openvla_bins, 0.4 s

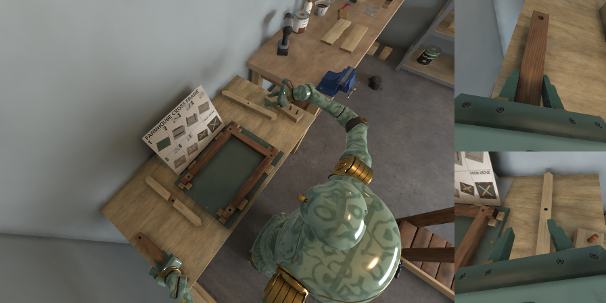R 235 -291 1152, -75 4 66, 31 -86 41, 60. L -308 493 939, -58 -11 81, 60 -73 33, 38. Base. Camera 1912, -5 -45 -89

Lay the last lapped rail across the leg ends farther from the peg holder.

128 128 128 128 128 128 138 128 129 127 128 128 128 64 128 128 128
